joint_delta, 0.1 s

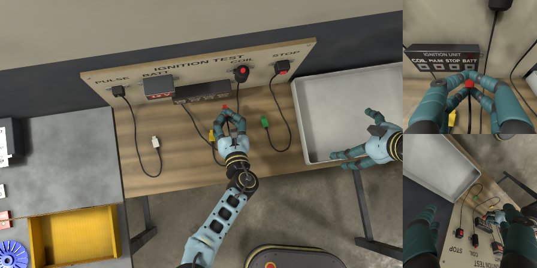R joints 95 3 -91 60 94 -71 -87, 579 84 322, 20 28 -94, -81 58 0, 112, tips 19 -66 131, 19 66 131, -19 66 131, -19 -66 131. L joints 58 53 -96 80 -14 -39 -158, 646 376 121, 87 20 -45, 22 -97 0, 0, tips 19 3 128, 19 -5 130, -19 -9 131, -19 8 130. Torso joints 860. Base. Camera 433 425 1317, 13 2 -99, 7 -100 -1

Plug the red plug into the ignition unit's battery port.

L497500502497490501508500t500466468i500547439m500550437r500450438 B500500500
